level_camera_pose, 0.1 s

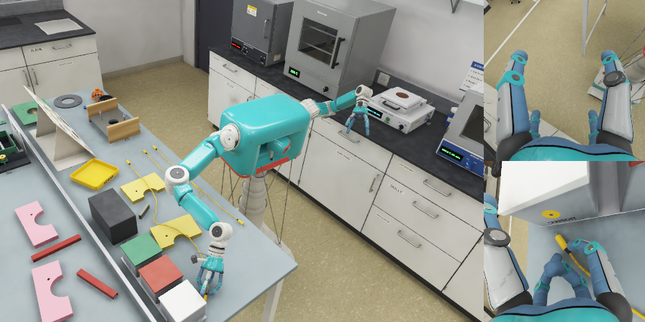R -26 1191 761, -17 71 -68, 16 70 69, 67, tips 0 -98 105, 15 0 123, 0 -17 79, -15 0 123. L 697 1025 1652, -18 62 -76, -91 -40 -11, 126, tips 0 73 123, 73 0 123, 0 -73 123, -73 0 123. Base. Camera 1214, 5 61 79, 100 -8 0
R494798440483571432516570569067t500500500i500500500m500500500r500500500 L674756663482562424409460489126t500500500i500500500m500500500r500500500 B500500500

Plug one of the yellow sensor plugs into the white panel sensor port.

R493798439487572431512570571067
